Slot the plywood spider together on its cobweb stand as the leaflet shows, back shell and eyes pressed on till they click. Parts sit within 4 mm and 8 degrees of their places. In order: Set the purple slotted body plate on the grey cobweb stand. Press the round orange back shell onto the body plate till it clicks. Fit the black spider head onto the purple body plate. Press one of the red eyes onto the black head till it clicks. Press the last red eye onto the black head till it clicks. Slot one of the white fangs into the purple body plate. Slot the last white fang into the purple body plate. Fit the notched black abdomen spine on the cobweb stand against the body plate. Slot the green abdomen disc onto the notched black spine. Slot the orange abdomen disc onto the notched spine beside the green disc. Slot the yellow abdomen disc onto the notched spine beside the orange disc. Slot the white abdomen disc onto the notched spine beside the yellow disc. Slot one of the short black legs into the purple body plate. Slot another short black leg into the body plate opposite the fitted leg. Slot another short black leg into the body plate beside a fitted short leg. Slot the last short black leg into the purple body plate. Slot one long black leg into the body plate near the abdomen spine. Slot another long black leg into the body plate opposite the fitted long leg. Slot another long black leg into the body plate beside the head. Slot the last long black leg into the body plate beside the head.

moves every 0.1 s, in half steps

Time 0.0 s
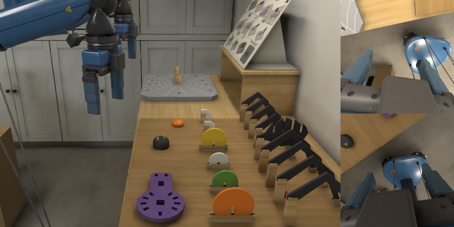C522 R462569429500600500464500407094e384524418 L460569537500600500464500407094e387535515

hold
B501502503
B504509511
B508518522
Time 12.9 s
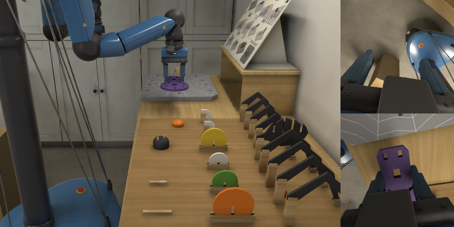C522 R504593554500600500600500501051e432552519 L405589679500600501538501407094e378553607

R510498623
R510498623
R508496625
R509496626
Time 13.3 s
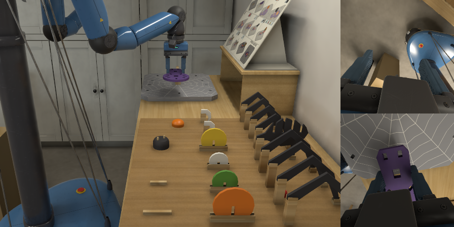C522 R506593581500600500600500501051e443549530 L405589679500600501538501407094e378553607

R510498623
R510498623
R509498622500498500500
R507500616
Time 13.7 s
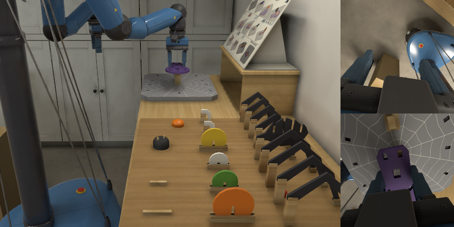C522 R508593608500600499600500502051e453541547 L405589679500600501538501407094e378553607

R507504599
R506506580
R504508554
R502508530
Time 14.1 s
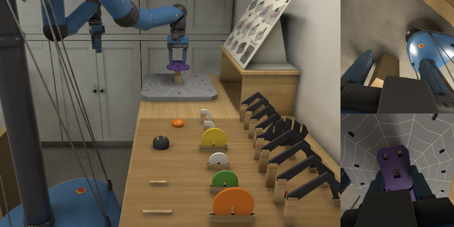C522 R509595623500600499600500502051e459531561 L405589679500600501538501407094e378553607

R501506514
hold
hold
hold
R500504500500502500500
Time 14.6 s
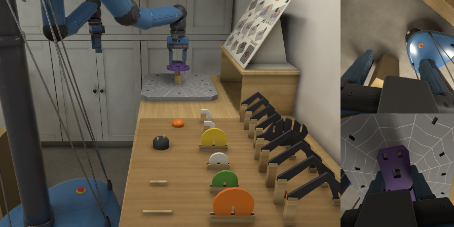C522 R509595624500600500600500501051e459529562 L405589679500600501538501407094e378553607

R500508500
R500510500
R500508500
R500508500
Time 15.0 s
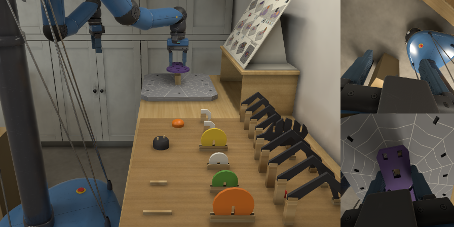C522 R509597624500600500600500501051e460529562 L405589679500600501538501407094e378553607

R500508500
R500510500
R500510500
R500508500
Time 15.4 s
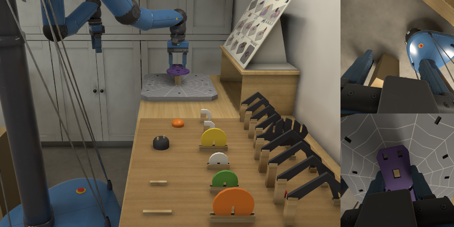C522 R509600624500600500600500501051e460529563 L405589679500600501538501407094e378553607

R500508500
R500508500
R500508500
R500510500
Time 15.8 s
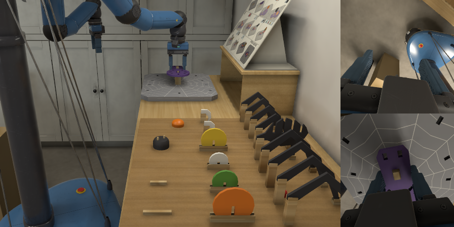C522 R509602624500600500600500501051e460528563 L405589679500600501538501407094e378553607

R500508500
R499504498
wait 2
R500502500500500500513
R500500500
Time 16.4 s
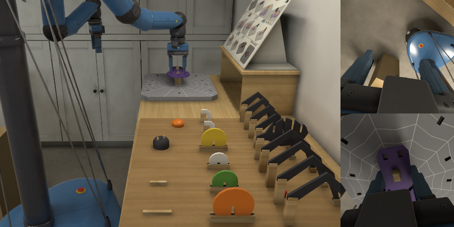C522 R509603625500600500600500501051e460528563 L405589679500600501538501407094e378553607

hold
hold
hold
R502498499
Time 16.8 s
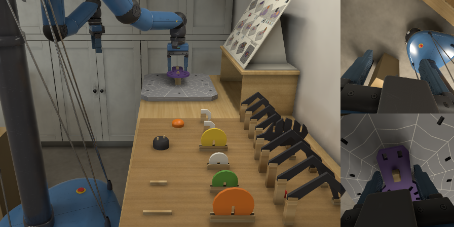C522 R509603625500600500600500501064e460528563 L405589679500600501538501407094e378553607

hold
R500494500
R498480501
R499466498
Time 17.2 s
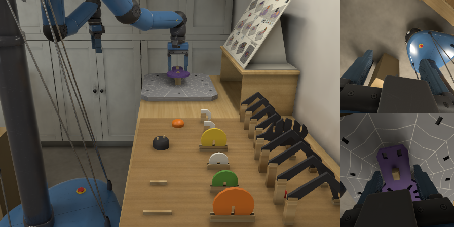C522 R509601625500600500600500501064e460529563 L405589679500600501538501407094e378553607

R501446494
R501430487
R498434470500502500500
R497448448498506501500
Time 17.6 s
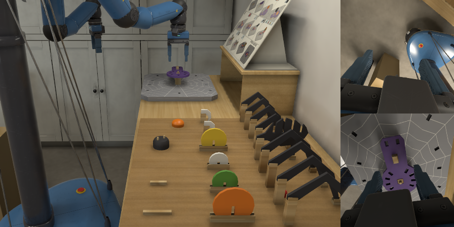C522 R509587621501600500600499500064e458532559 L405589679500600501538501407094e378553607

R497466424498514501500
R498482405500524500500
R498500391498534501500
R496512382498542501500
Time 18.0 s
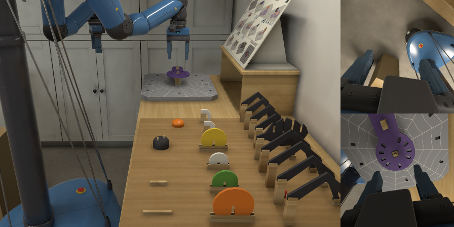C522 R509583601501600500598499483064e453541546 L405589679500600501538501407094e378553607

R496518377498548501500
R496520377498552501500
R494522379500556500500
R494524379500558500500
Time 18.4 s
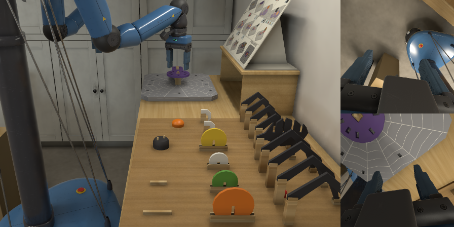C522 R508587574500600501584500446064e444549530 L405589679500600501538501407094e378553607

R497522379498558501500
R497522379498558501500
R497522379498558501500
R496522377498556501500
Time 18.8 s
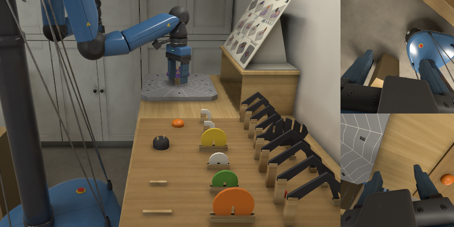C522 R507592548500600501553501415064e435552519 L405589679500600501538501407094e378553607

R497522379497554500500
R495522380497552500500
R496524382500546500500
R498526388500538500500
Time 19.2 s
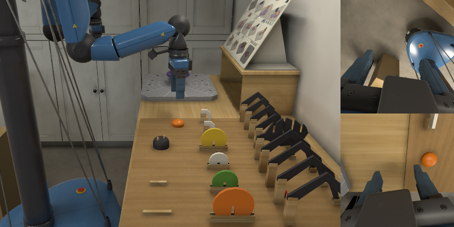C522 R506596521500600501516501401064e428553515 L405589679500600501538501407094e378553607

R497524404497528500500
R497522424497520500500
R498520450497512500500
R499518471
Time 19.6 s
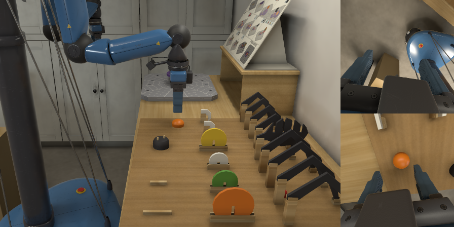C522 R505601505500600501500501400064e427553514 L405589679500600501538501407094e378553607

R501510487
hold
hold
hold
hold
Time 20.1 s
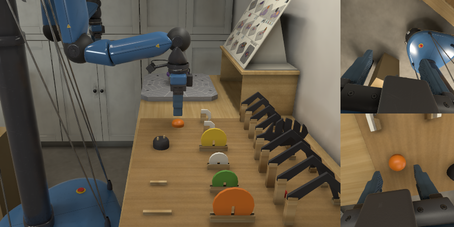C522 R505603503500600500500500400064e427553513 L405589679500600501538501407094e378553607

R502518499500502500496
R502536499
R502542499
R501542502
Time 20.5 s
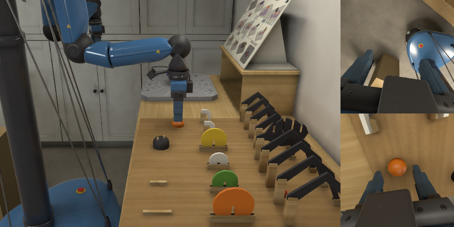C522 R506609502500600500499500400060e427553513 L405589679500600501538501407094e378553607

R500534500
R500522500
R500510500
hold
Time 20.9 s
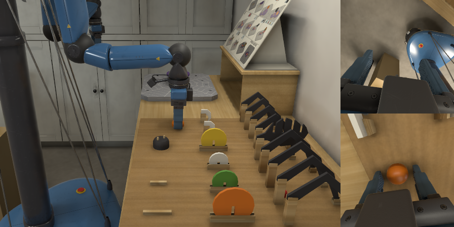C522 R506615503500600500499500400060e427553513 L405589679500600501538501407094e378553607

hold
R500500500500500500460
R500500500500500500460
R500500500500500500460
R500498500500500500460
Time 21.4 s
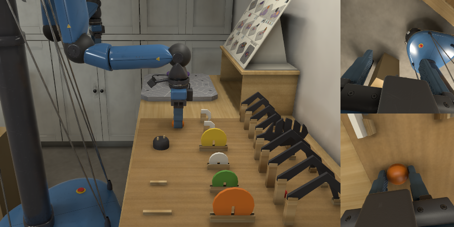C522 R506615503500600500499500400041e427553513 L405589679500600501538501407094e378553607

R500498500500500500460
R500500500500500500490
R500500500500500500490
R500500500500500500490
R500498500
R500494500
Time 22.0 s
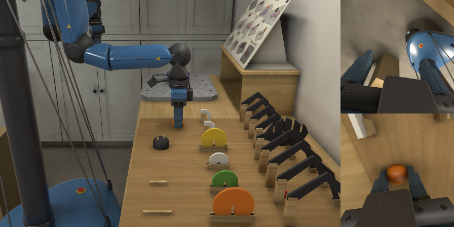C522 R506615503500600500499500400040e427553513 L405589679500600501538501407094e378553607

R500482503
R499470508
R501458529
R501452553
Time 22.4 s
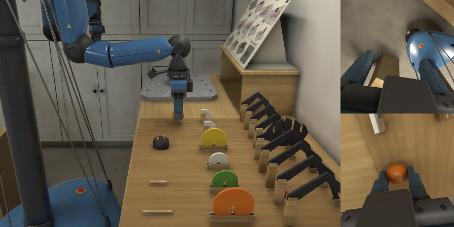C522 R506608506500600500499500400040e426553514 L405589679500600501538501407094e378553607

R503456579
R504464601
R504472613
R504482615
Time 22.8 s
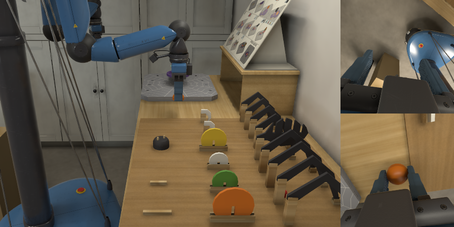C522 R507600530500600499499499400040e428553515 L405589679500600501538501407094e378553607

R504486615
R502488616503498500500
R502488616
R504488618
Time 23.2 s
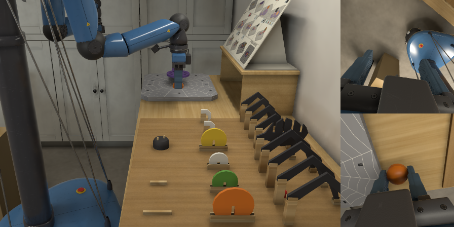C522 R508597555500600500500500400040e435552520 L405589679500600501538501407094e378553607

R504488618
R505488617
R505488617
R504488618
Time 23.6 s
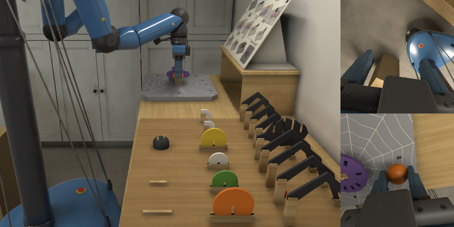C522 R508594582500600500500500400040e445548531 L405589679500600501538501407094e378553607

R504490615500498500500
R504492608
R504496591
R503500572
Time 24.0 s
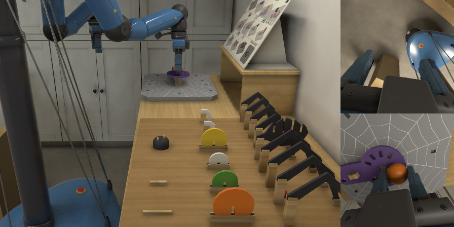C522 R509593604500600499501499400040e453541546 L405589679500600501538501407094e378553607

R502504548
R503506528
R501504512
hold
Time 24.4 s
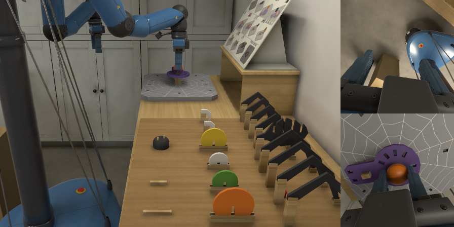C522 R509594609500600500500500400040e455538551 L405589679500600501538501407094e378553607

hold
R500502500
R500506500502500499500
R500508500
R500508500
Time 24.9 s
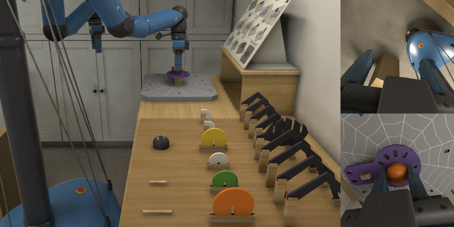C522 R509595609500600500501500400040e455539550 L405589679500600501538501407094e378553607

R500510500
R500510500
R498510501
R500510500
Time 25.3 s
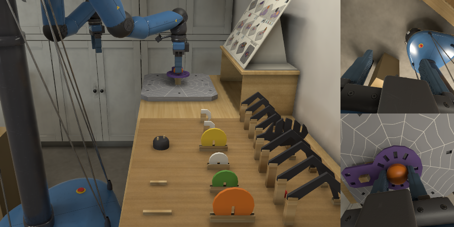C522 R509598609500600500500500400040e455539550 L405589679500600501538501407094e378553607

R499510498
R500508500
R499514498
R499518498
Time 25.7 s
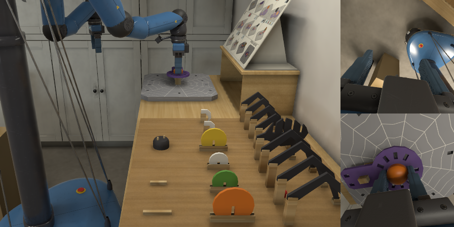C522 R509599609501600501500501400040e455538550 L405589679500600501538501407094e378553607

R500518500
R500516500500500500500
R500510500
R500506500
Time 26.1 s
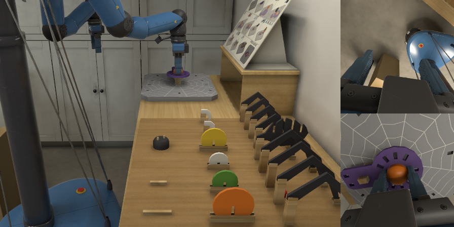C522 R509599609501600501500501400040e455538550 L405589679500600501538501407094e378553607

R500502500
hold
hold
R500500500500500500512
hold
